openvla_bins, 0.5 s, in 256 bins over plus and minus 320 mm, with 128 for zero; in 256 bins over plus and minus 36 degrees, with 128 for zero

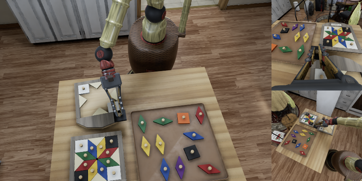R -80 99 1021, 24 96 12, -95 26 -15, 13. Base. Camera 1025, -1 -54 -84

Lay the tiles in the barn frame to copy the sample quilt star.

77 119 141 139 124 127 0 128 128 128
